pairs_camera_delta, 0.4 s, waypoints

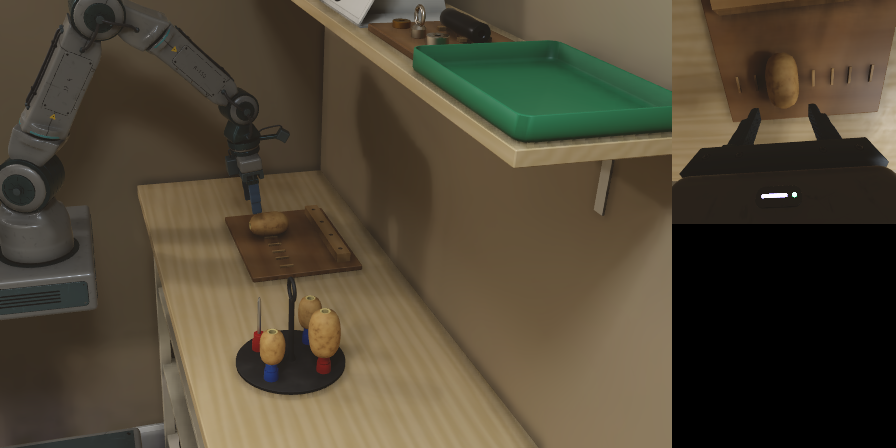R -185 -51 1913, 9 88 46, 30 42 -86, 67. Camera 875, 4 -90 -43

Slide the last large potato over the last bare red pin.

position x=+36 y=+18 z=+21 rotation rx=-6.3 ry=-9.1 rz=+18.6
